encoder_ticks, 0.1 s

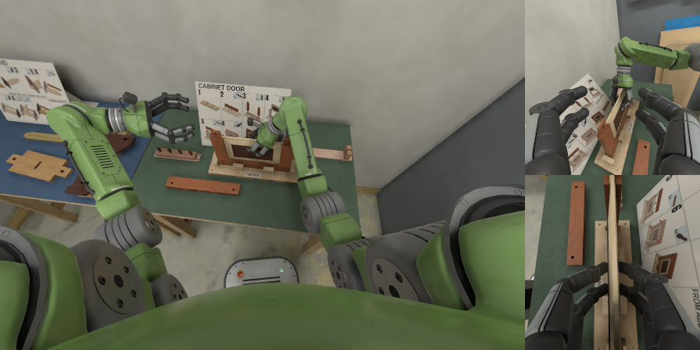R joints -8 7 37 67 70 -120 68, 566 -6 170, 12 50 -86, 98 -21 1, 8, tips 18 -12 146, 18 12 147, -18 12 147, -18 -12 147. L joints 29 -10 79 41 133 -140 59, 527 178 390, 24 -93 -27, -96 -19 -19, 72, tips 19 44 146, 18 -44 146, -18 -44 147, -18 44 146. Torso joints 791. Base. Head -5 62. Camera 97 -4 819, 47 -4 -88, -8 -100 0
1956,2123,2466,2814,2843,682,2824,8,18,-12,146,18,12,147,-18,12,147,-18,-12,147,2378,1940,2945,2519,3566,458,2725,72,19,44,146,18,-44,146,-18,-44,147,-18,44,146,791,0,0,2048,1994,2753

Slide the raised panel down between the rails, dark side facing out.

1955,2125,2463,2811,2841,684,2822,9,18,-13,145,18,12,146,-18,13,146,-18,-12,146,2378,1941,2944,2519,3566,459,2725,72,19,44,146,18,-44,146,-18,-44,147,-18,44,146,791,0,0,2048,1995,2753
